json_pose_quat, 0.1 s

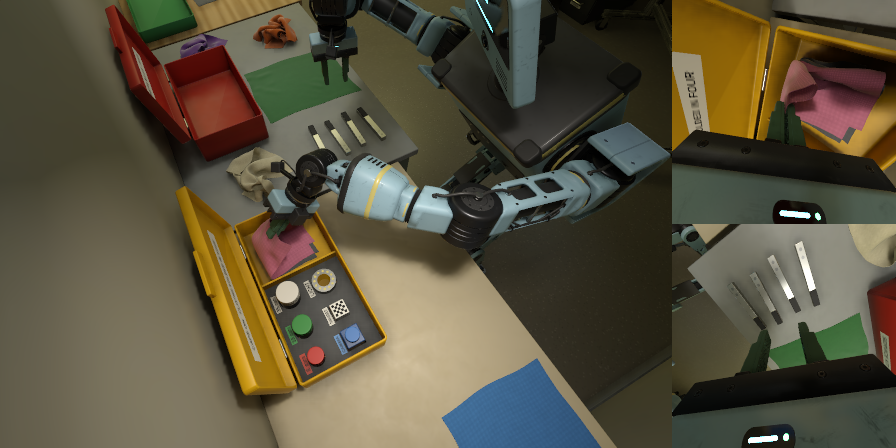R 420 -321 1003, -1 1 -100, 96 -27 -1, 40. L 747 -18 911, 64 1 -76, -76 -2 -64, 2. Base. Camera 765 413 1651, -19 -45 -87, -89 46 -5
{"right": {"position": [0.420, -0.321, 1.003], "rotation": [0.006, -0.796, -0.605, 0.000], "gripper": 0.040}, "left": {"position": [0.747, -0.018, 0.911], "rotation": [0.245, -0.672, 0.656, -0.241], "gripper": 0.002}, "base": [0.000, 0.000, 0.000]}

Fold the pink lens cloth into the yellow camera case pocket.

{"right": {"position": [0.420, -0.321, 1.002]}, "left": {"position": [0.734, -0.020, 0.902], "rotation": [0.228, -0.678, 0.662, -0.224], "gripper": 0.000}}
